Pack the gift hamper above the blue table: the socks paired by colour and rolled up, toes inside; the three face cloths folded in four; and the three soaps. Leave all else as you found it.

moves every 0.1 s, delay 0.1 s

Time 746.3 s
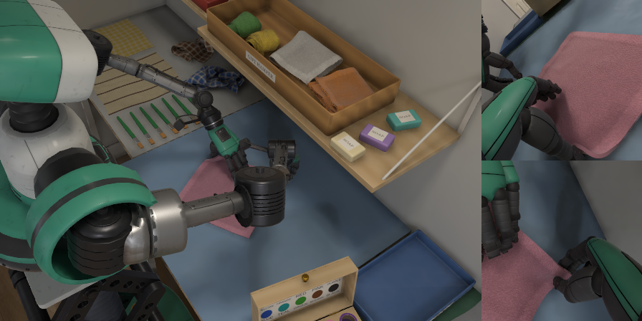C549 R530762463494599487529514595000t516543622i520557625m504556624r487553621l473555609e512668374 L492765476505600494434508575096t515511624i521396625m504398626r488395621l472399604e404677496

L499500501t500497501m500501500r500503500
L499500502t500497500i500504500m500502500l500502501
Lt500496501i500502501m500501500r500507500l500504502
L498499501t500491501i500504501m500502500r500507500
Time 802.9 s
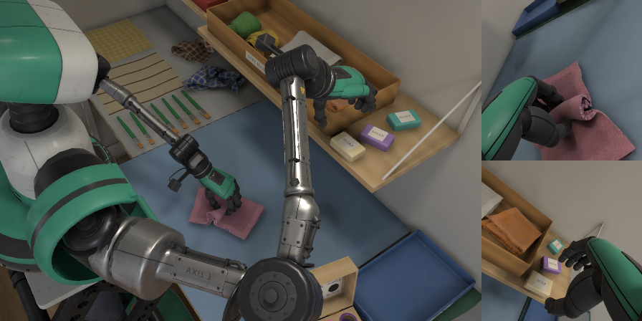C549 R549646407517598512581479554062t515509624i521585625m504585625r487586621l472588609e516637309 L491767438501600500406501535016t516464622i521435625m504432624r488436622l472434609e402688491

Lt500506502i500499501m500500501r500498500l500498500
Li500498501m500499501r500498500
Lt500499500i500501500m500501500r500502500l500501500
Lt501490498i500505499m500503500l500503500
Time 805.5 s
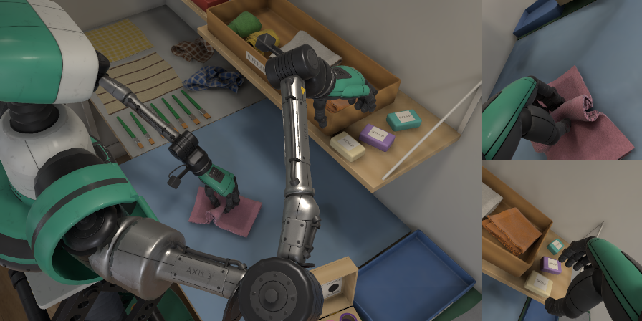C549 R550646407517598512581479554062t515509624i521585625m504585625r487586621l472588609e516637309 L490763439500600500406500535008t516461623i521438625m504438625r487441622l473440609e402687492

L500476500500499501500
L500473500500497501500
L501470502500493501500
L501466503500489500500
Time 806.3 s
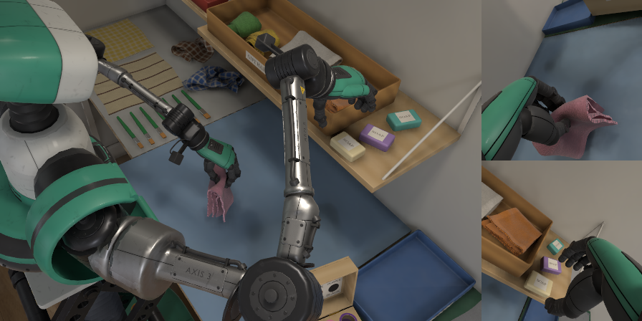C549 R549646407517598512581479554062t515509624i521585625m504585625r487586621l472588609e516637309 L491734441499600500401499510008t514461622i521439625m504438625r487442622l473440609e400678497

L503457504501487499500
L503458503501488497500l500501500
L504457502501488495500e510488502
L505456502501488495500e512487502
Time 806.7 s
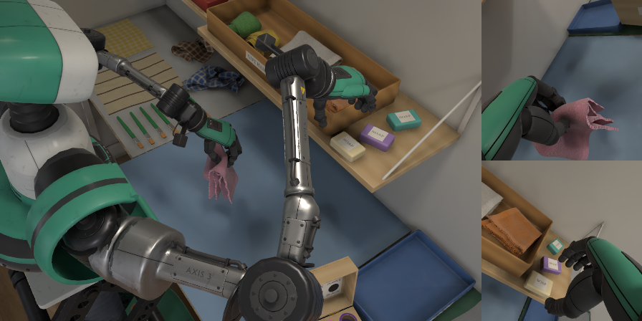C549 R550646407517598512581479554062t515509624i521585625m504585625r487586621l472588609e516637309 L492718442503600500400503494008t513461622i521439625m504438625r487441622l473441609e402676498

L505456501501488495500e515487501
L505456501501488495500m501505498r500502499
L506455502502489495500
L506455502502489495500
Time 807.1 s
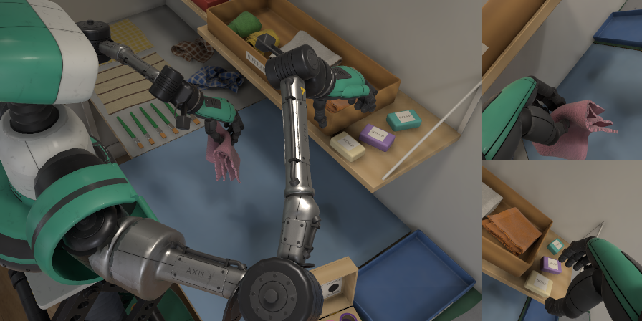C549 R549646407517598512581479554062t515509624i521585625m504585625r487586621l472588609e516637309 L495697443511599504404512475008t513461622i521439625m504437625r487442622l473441609e410669498

L505455502502489495500
L504455503502490494500
L504455503503491492500e516480497
L503455502504492492500e516477497
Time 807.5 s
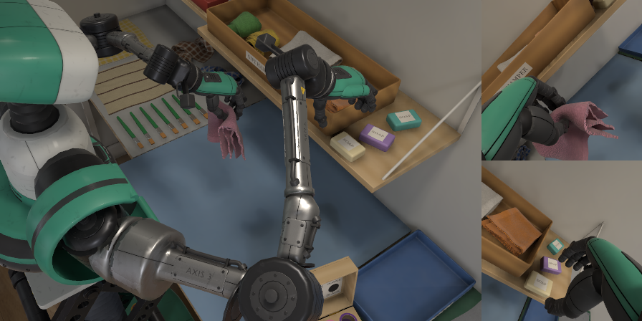C549 R550646407517598512581479554062t515509624i521585625m504585625r487586621l472588609e516637309 L497678444519598509410521462007t512460622i521439625m505437625r487442622l473441609e417662497

L502454502505493492500
L503454502505493492500
L504454502505493491500
L504456503505493491500e509468496
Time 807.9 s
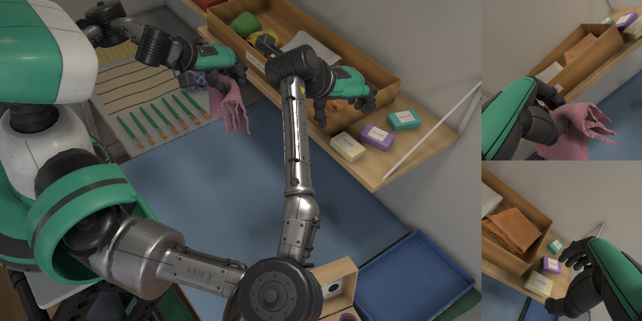C549 R549646407517598511581479554062t515509624i521585625m504585625r487586621l472588609e516637309 L498658446529594518418534455007t512460622i521439625m505437625r487441622l473441609e424653495

L504458504504494492500e501459499
L505461505504494493500e498455498
L508463508502495496500e495458496
L514462512499497501500e497469496
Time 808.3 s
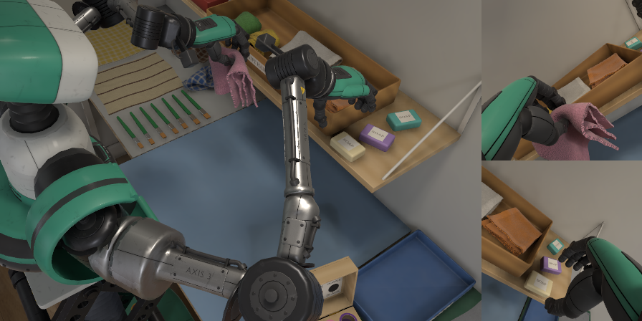C549 R549646407517598512581479554062t515509624i521585625m504585625r487586621l472588609e516637309 L500643447536590525425544451007t512460622i521439625m505437625r487441622l473441609e424640494

L519464518497499504500e501482495
L523468522496500506500e504487494
L525479524495500507500e506493494
L526488523495500507500e508495493
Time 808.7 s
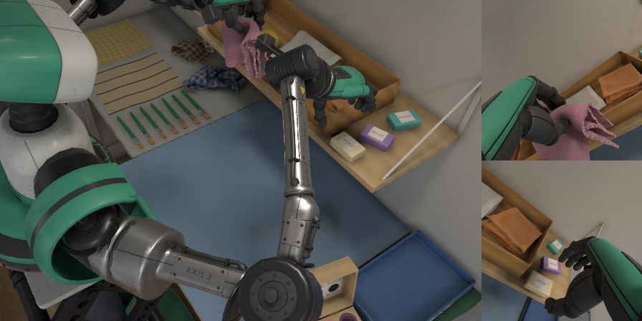C549 R549646407517598512581479554062t515509624i521585625m504585625r487586621l472588609e516637309 L510628456528594520422534447007t511460622i521439625m505437625r487441622l473441609e425629491

L520496518496500506500
L510499509498500503500
hold
hold
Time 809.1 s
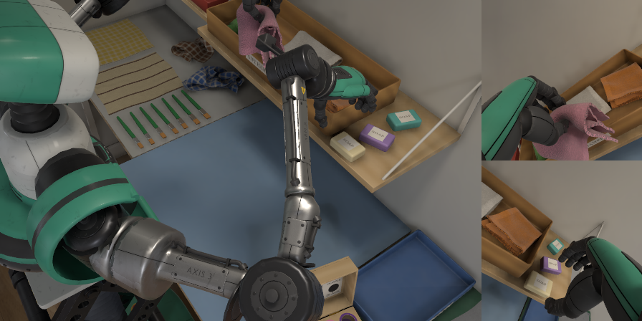C549 R550646408517598512581479554062t515509624i521585625m504585625r487586621l472588609e516637309 L515628461522596516420527446007t511460622i521439625m505437625r487441622l473441609e427628490

hold
hold
hold
hold
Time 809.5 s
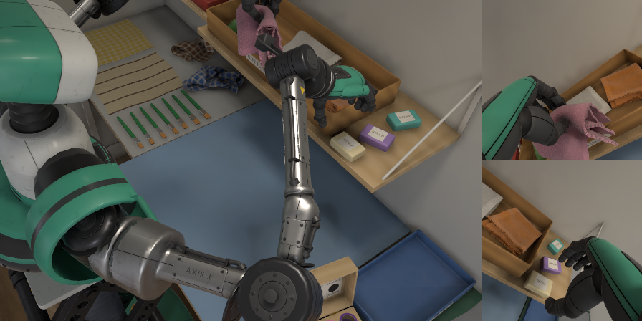C549 R549646407517598512581479554062t515509624i521585625m504585625r487586621l472588609e516637309 L515628461523596516420528446007t511460622i521439625m505437625r487441622l473441609e427628490

L510500509497499504500
L519501517493499508500
L522505518492500510500
L520510515494500510500
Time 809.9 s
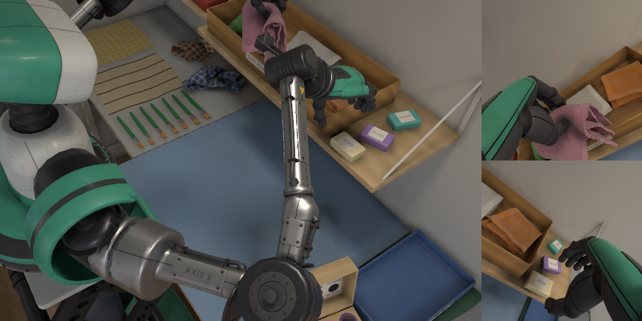C549 R549646407517598512581479554062t515509624i521585625m504585625r487586621l472588609e516637309 L520629466513599508418516444008t511461622i521440625m505437625r487442622l473441609e431628487

L516516512495500509500
L512521509495500507500
L510523507495500507500
L510521508495499507500
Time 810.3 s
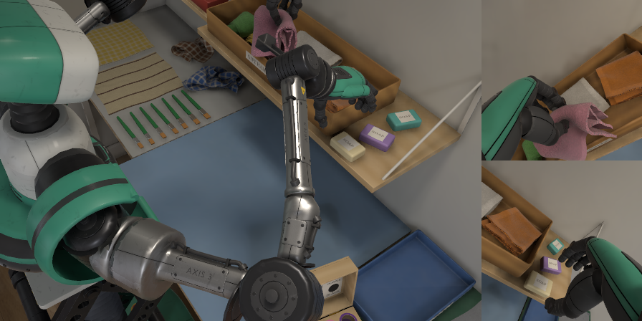C549 R550646407517598512581479554062t515509624i521585625m504585625r487586621l472588609e516637309 L526637470501600501417501444008t512461622i521440625m505438625r487442622l473441609e435630484

L512517508496499506500t505482493
L513512508498500504500
L514508508499500502500
L514506510499500502500
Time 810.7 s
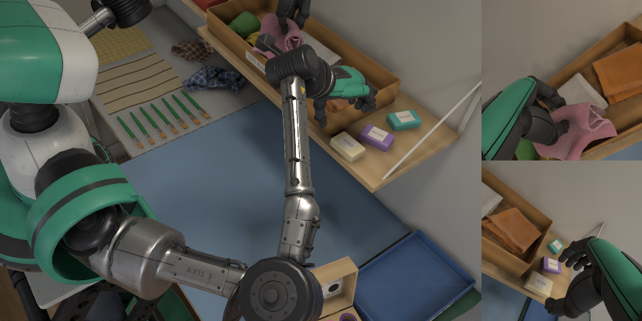C549 R550646407517598512581479554062t515509624i521585625m504585625r487586621l472588609e516637309 L531643473494600496418493444008t512462623i521440625m505438625r487442622l473441609e440631480

L513505510499500502500
L513505509499500501500i499511497
L512506508499500501500
L512507508
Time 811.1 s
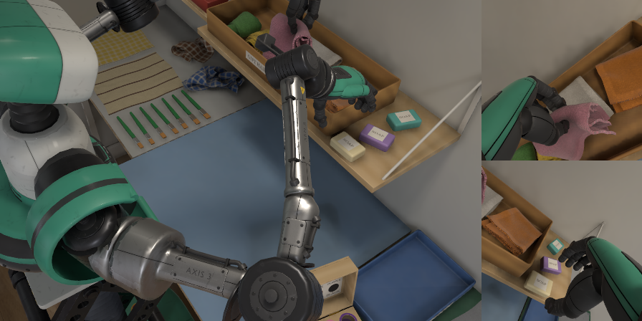C549 R549646407517598512581479554062t515509624i521585625m504585625r487586621l472588609e516637309 L536645477492599494418490444008t512462623i521441625m505438625r487442622l473441609e443631476

L511507507m500506498r501502500l500501500
L509507507t506480492
L509507506
L508508507i499511496
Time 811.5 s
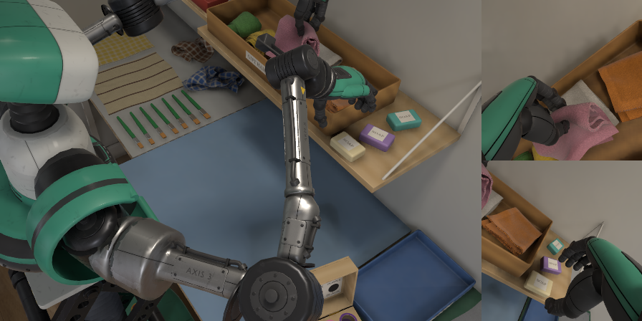C549 R550646407517598512581479554062t515509624i521585625m504585625r487586621l472588609e516637309 L541649480491599494418489444008t512462623i521441625m505439624r488443622l473442609e446631472

L508508506
L508508505
L507508504
L506509504
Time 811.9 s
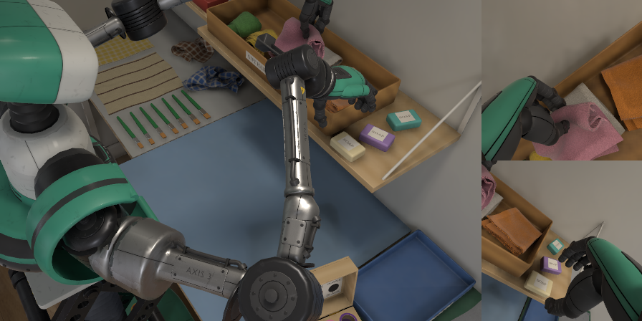C549 R550646407517598512581479554062t515509624i521585625m504585625r487586621l472588609e516637309 L544653482491599494418489444008t512462623i521441625m505439624r488443622l473442609e449632468

L506509505501499499500
L506509504
L505508503501500499500
L505508503
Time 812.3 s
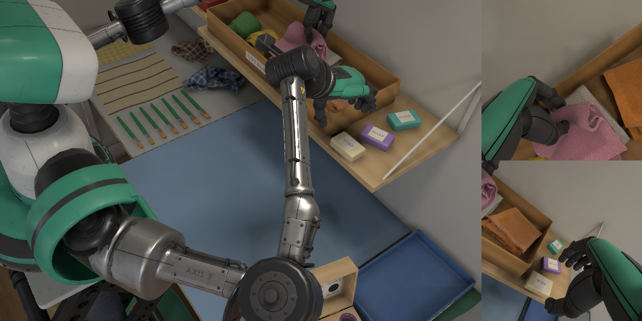C549 R549646407517598512581479554062t515509624i521585625m504585625r487586621l472588609e516637309 L547657484492600495418491444008t512462623i521441625m505439624r488443622l473442609e450633467

L504508503
L503508503500500499500
L503508502
L503508502
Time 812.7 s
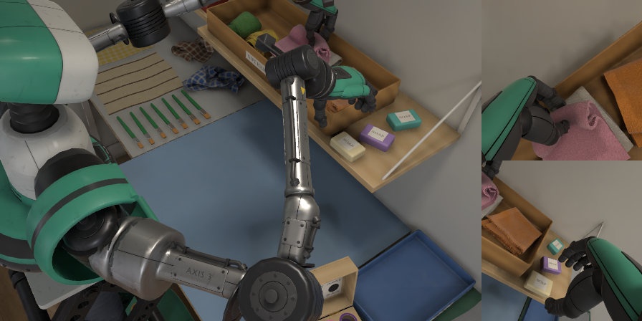C549 R550646407517598512581479554062t515509624i521585625m504585625r487586621l472588609e516637309 L548660485493600495418492444008t512462623i521441625m505439625r488443622l473442609e450634467

L503507502
L502507501501500499500
L502506501
L501504501
